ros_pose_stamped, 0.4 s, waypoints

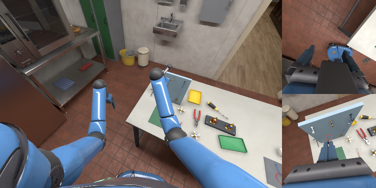R 695 -65 319, 56 -30 -77, -45 -89 1, 5. L 545 330 162, 0 0 -100, 0 -100 0, 94. Base. Camera 106 12 895, 62 10 -78, 15 -99 0
right_pose: {position: {x: 0.6950, y: -0.0651, z: 0.3192}, orientation: {x: 0.915, y: -0.218, z: 0.329, w: 0.085}}
right_gripper: {position: 0.0054}
left_pose: {position: {x: 0.5450, y: 0.3301, z: 0.1617}, orientation: {x: -1.000, y: 0.000, z: 0.000, w: 0.000}}
left_gripper: {position: 0.0940}
base: {forward: 0.0000, left: 0.0000, turn_left: 0.000}

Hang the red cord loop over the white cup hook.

right_pose: {position: {x: 0.7274, y: -0.0250, z: 0.3228}, orientation: {x: 0.928, y: -0.151, z: 0.336, w: 0.057}}
right_gripper: {position: 0.0060}
left_pose: {position: {x: 0.5449, y: 0.3299, z: 0.1617}, orientation: {x: -1.000, y: 0.000, z: 0.000, w: 0.000}}
base: {forward: 0.0000, left: -0.0002, turn_left: 0.000}
